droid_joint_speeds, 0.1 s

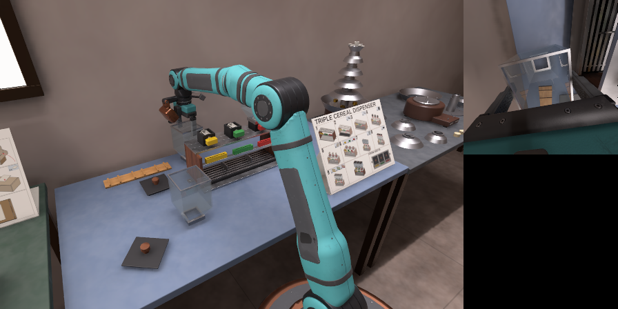R joints 9 23 77 0 80 -94, 872 -136 157, 0 0 -100, -100 10 0, 104. Base. Camera -47 526 668, 60 -62 -50, -72 -69 -1

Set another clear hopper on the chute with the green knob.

[0.01, -0.01, -0.06, 0.00, 0.07, -0.01, 0.14, 0.000, 0.000, 0.00]
